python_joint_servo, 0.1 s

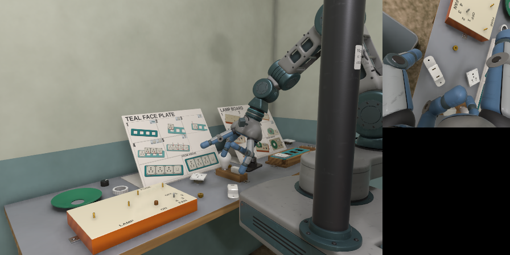R joints 88 -99 17 121 -24 25 33, 418 27 118, 15 40 -90, 98 -18 8, 138, tips 0 -79 157, 122 0 140, 0 79 157, 24 0 99. Torso joints 589. Base. Camera -325 524 374, 90 -41 -15, -42 -91 -2
arm.servo_j([1.539, -1.721, 0.299, 2.120, -0.418, 0.443, 0.584])
arm.gripper.move(0.138)
arm.move_thumb(0.000, -0.079, 0.157)
arm.move_index(0.122, 0.000, 0.140)
arm.move_middle(0.000, 0.079, 0.157)
arm.move_ring(0.024, 0.000, 0.099)
torso.move(0.589)
base.move(0.000, 0.000, 0.000)

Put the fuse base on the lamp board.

arm.gripper.move(0.139)
arm.move_thumb(0.000, -0.080, 0.158)
arm.move_index(0.120, 0.000, 0.142)
arm.move_middle(0.000, 0.080, 0.158)
arm.move_ring(0.020, 0.000, 0.108)
